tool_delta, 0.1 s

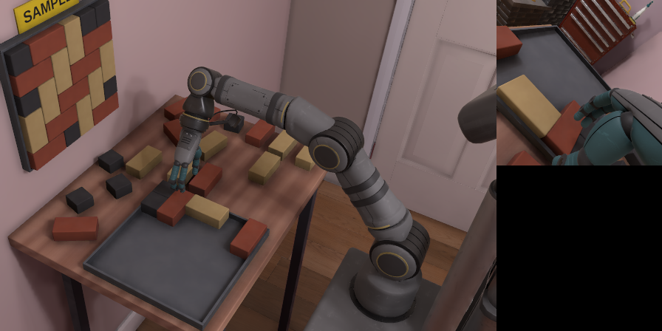R -73 866 936, 2 100 2, -44 3 -90, 50, tips 13 8 105, 18 70 105, 3 71 105. Base. Camera 940, 5 66 75, 100 -7 0

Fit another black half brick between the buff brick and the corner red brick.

R499499501500500500499t500499500i500500500m500501500 B538483507
